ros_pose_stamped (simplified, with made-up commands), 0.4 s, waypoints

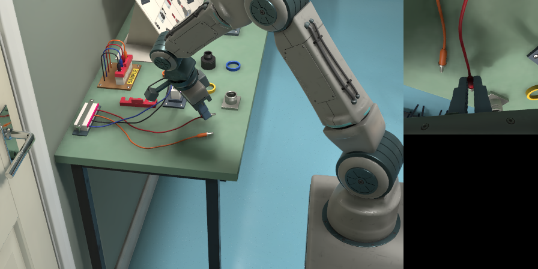R 443 -258 41, -30 -22 -93, 62 -79 -1, 8. Base. Camera 200 1034 1066, 15 -75 -64, -99 -17 -3
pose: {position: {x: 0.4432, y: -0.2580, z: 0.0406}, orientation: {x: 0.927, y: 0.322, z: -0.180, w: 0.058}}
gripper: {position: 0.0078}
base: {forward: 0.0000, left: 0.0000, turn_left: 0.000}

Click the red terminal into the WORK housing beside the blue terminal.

pose: {position: {x: 0.4604, y: -0.2914, z: 0.0836}, orientation: {x: 0.944, y: 0.328, z: 0.030, w: -0.016}}
gripper: {position: 0.0000}
base: {forward: 0.0001, left: 0.0000, turn_left: 0.000}
